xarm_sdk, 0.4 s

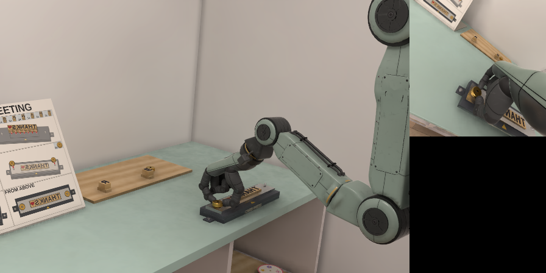R 495 -13 30, 1 1 -100, 100 1 1, 6, tips 15 39 128, 24 74 130, 8 54 76, -13 51 67. Base. Camera -331 1103 585, 60 -75 -26, -76 -64 8
arm.set_servo_cartesian([495.1, -13.4, 29.6, 179.7, -0.5, 90.4])
arm.set_gripper_position(47)
arm.move_thumb(15.5, 38.7, 127.7)
arm.move_index(23.8, 74.5, 130.0)
arm.move_middle(8.2, 53.8, 75.9)
arm.move_ring(-13.4, 51.4, 67.3)
base.move(0.0, 0.0, 0.0)

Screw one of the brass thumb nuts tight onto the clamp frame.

arm.set_servo_cartesian([493.5, -8.7, 30.3, 180.1, -0.1, 97.8])
arm.set_gripper_position(66)
arm.move_thumb(16.4, 36.3, 127.1)
arm.move_index(24.5, 76.3, 129.6)
arm.move_middle(8.2, 53.8, 75.8)
arm.move_ring(-13.4, 50.6, 67.7)
